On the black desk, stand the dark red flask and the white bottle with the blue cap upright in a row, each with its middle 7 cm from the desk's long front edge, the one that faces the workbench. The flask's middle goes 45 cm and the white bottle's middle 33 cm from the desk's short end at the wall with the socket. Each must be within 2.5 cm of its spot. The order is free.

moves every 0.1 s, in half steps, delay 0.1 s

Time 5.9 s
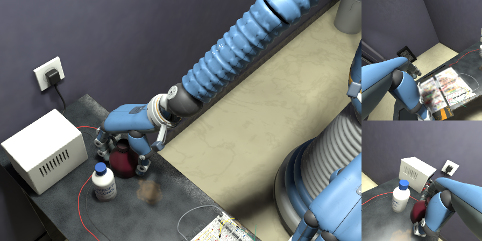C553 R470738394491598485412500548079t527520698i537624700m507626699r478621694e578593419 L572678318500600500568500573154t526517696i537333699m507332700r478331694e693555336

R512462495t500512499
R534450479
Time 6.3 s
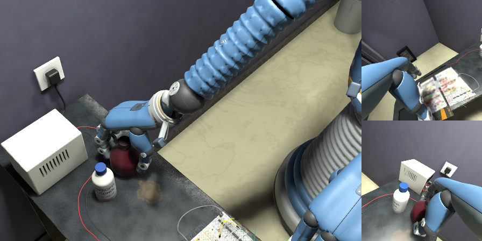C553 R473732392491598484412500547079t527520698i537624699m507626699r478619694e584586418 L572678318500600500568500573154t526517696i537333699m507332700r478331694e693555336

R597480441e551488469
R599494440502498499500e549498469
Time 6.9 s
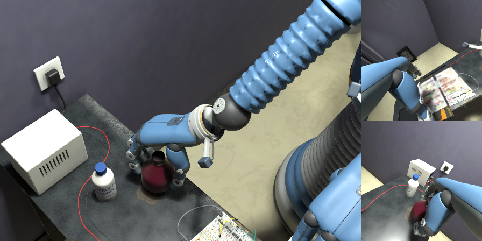C553 R497730378490598485412499547079t527520698i537623699m507626699r478619694e602584408 L572678318500600500568500573154t526517696i537333699m507332700r478331694e692555336

R533524483e477522503
R516518494e471518507
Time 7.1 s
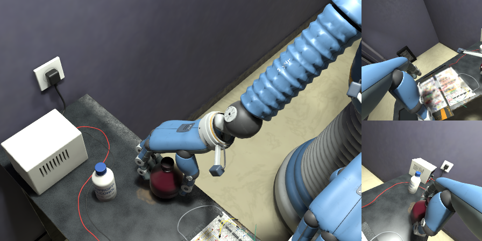C553 R501732375491598485412499547079t527520698i537623699m507626699r478619694e603585407 L572678318500600500568500573154t526517696i537333699m507332700r478331694e692555336

R504506499499500498500
R502498500
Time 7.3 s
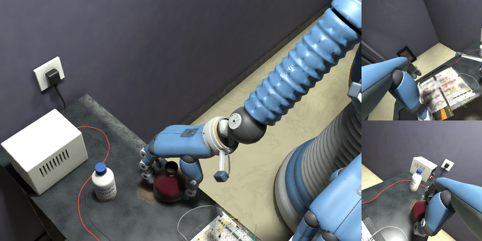C553 R502734374491598485412499547079t527520698i537623699m507626699r478619694e602585407 L572678318500600500568500573154t526517696i537333699m507332700r478331694e692555336

hold
hold
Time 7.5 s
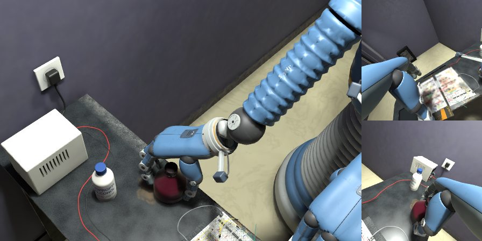C553 R502734374492598485412500547079t527520698i537623699m507626699r478619694e601585408 L572678318500600500568500573154t526517696i537333699m507332700r478331694e692555336

R504496501
hold
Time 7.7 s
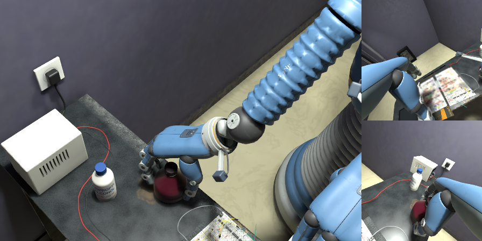C553 R502734374492598485412500547079t527520698i537623699m507626699r478619694e601585408 L572678318500600500568500573154t526517696i537333699m507332700r478331694e692555336

R504502501
R504510501
R504518501
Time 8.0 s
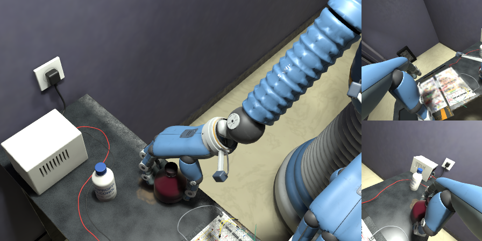C553 R502735374492598485412500547079t527520698i537623699m507626699r478619694e601585407 L572678318500600500568500573154t526517696i537333699m507332700r478331694e692555336

R502516500
R502510500t500506500i500496500m500497500
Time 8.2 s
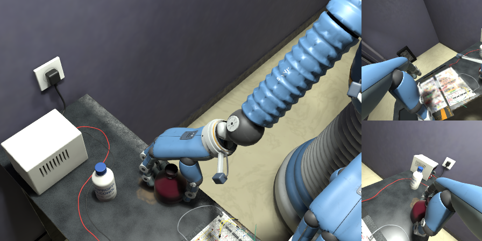C553 R502737374492599485412500547079t527520698i537623699m507626699r478619694e601587407 L572678318500600500568500573154t526517696i537333699m507332700r478331694e692555336

R502504500t501500500i500499500m500499500
R504502501t500498500i500502500m500502500r500502500
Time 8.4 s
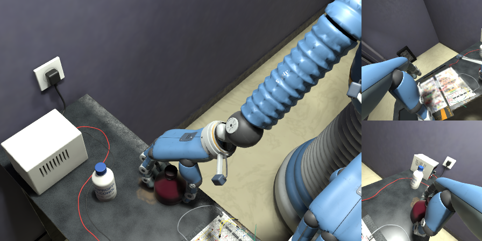C553 R502738374492598485412500547080t527519698i537624700m507626700r478619694e601588407 L572678318500600500568500573154t526517696i537333699m507332700r478331694e692555336

Rt500497500i500503500m500503500r500503500
Rt500497500i500504500m500504500r500505500
